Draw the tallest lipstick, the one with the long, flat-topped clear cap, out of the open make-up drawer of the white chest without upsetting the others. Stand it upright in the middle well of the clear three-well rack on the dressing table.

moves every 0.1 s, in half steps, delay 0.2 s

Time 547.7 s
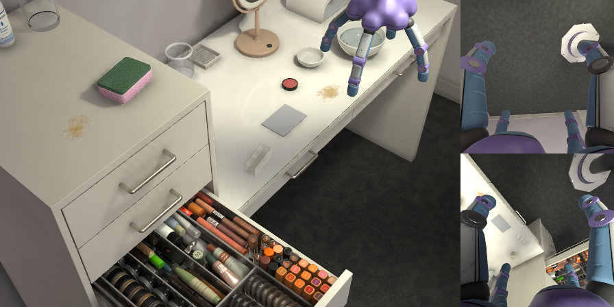C547 R571696503500600500449500414195t500390679i609500679m500609679r391500679 L576696263500600500502500600195t500610679i610500679m500390679r390500679

hold
Ri503500499r497500499
Ri513500494r487500494
Ri523500489r477500489
Ri526500486r474500486
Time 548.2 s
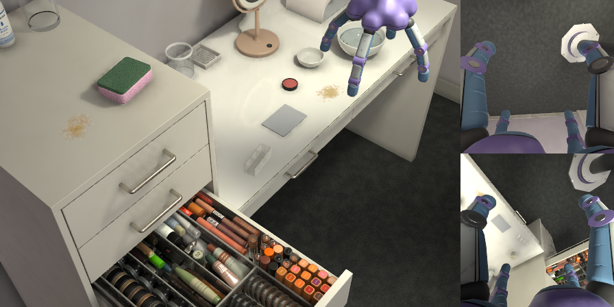C547 R571696503500600500449500414195t500390679i610500679m500609679r390500679 L576696263500600500502500600195t500610679i610500679m500390679r390500679

Ri522500486r478500486
Ri515500489r485500489
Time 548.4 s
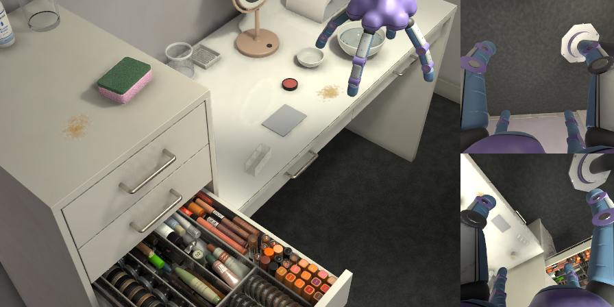C547 R571696503500600500449500414195t500390679i626500672m500609679r374500672 L576696263500600500502500600195t500610679i610500679m500390679r390500679

hold
Ri504500496r496500496
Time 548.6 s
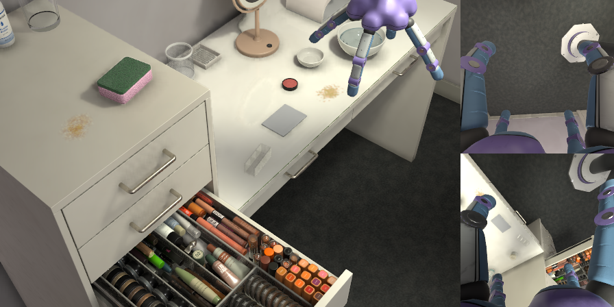C547 R571696503500600500449500414195t500390679i640500663m500609679r360500663 L576696263500600500502500600195t500610679i610500679m500390679r390500679

Rt500501500m500499500
R497502500497498502500t500512500m500488500
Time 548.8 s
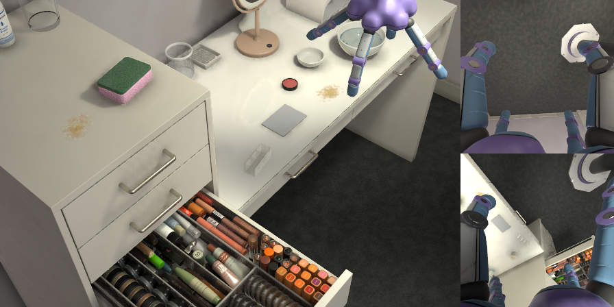C547 R571696503500600500449500414195t500390679i644500659m500609679r356500659 L576696263500600500502500600195t500610679i610500679m500390679r390500679

R490506500492498503500
R482510499488494507500t500510500m500489500
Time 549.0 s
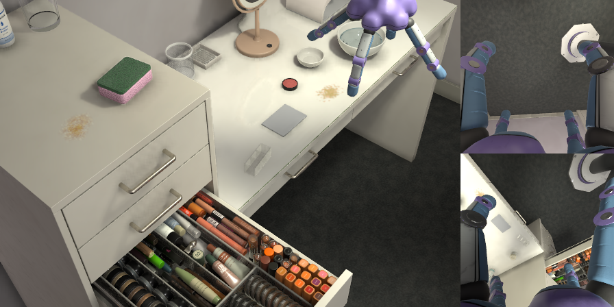C547 R571696503500600500449500414195t500391679i642500661m500608679r358500661 L576696263500600500502500600195t500610679i610500679m500390679r390500679

R472514496483492510500t500506499m500490499
R468516494476490515500t500505500m500489500
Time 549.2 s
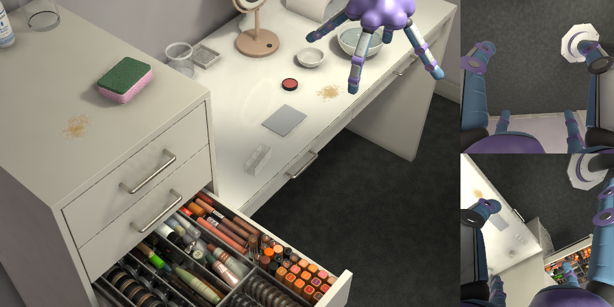C547 R570697503499600497449497414180t500400679i642500662m500599679r358500662 L576696263500600500502500600195t500610679i610500679m500390679r390500679

R467520492473486517500t500506500m500489500
R466520490473486520500t500507500m500488500
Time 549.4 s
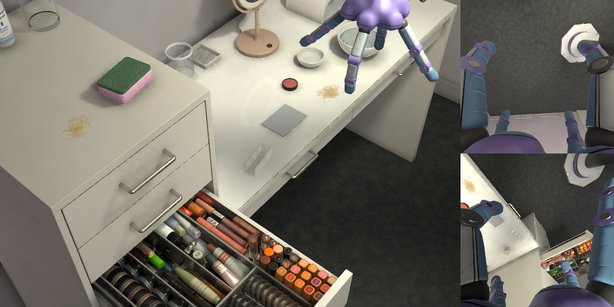C547 R566699502494599489453487412167t500405679i641500662m500592679r359500662 L576696263500600500502500600195t500610679i610500679m500390679r390500679

R466520490474486522500t500508500m500489500
R467518489475486523500t500508500m500489500
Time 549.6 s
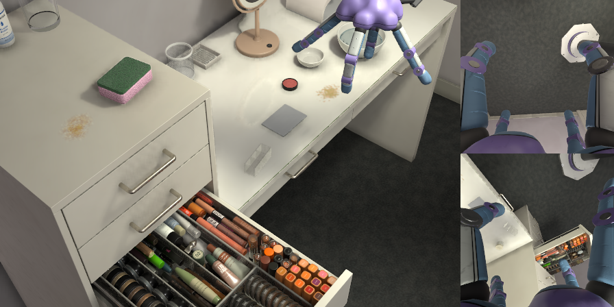C547 R562701500489597478460475412157t500409679i641500662m500586679r359500662 L576696263500600500502500600195t500610679i610500679m500390679r390500679

R469518488476488525500t500508500m500488500
R471518487476488528500t500508500m500488500
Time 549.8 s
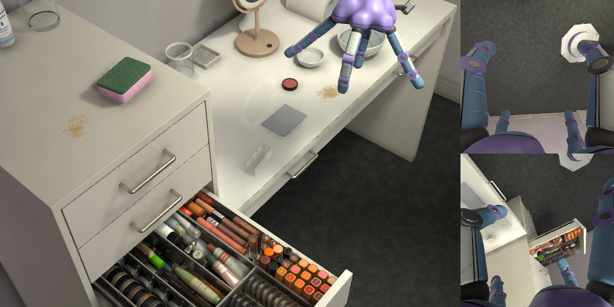C547 R559702499484594470465466413147t500413679i641500662m500580679r359500662 L576696263500600500502500600195t500610679i610500679m500390679r390500679

R471518487477488529500t500508500m500488500
R473518487478490528500t500508500m500488500
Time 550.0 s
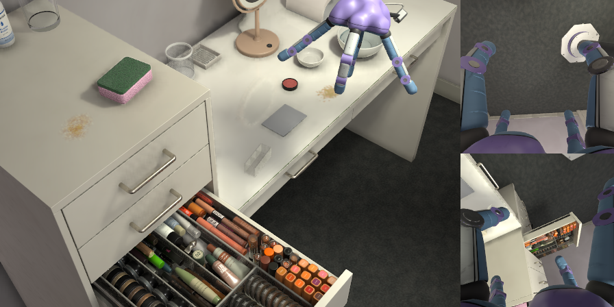C547 R556704498478589461473456415136t500418679i641500662m500573679r359500662 L576696263500600500502500600195t500610679i610500679m500390679r390500679

R473516487480492530500t500508500m500488500
R475516486481492531500t500511500m500488500
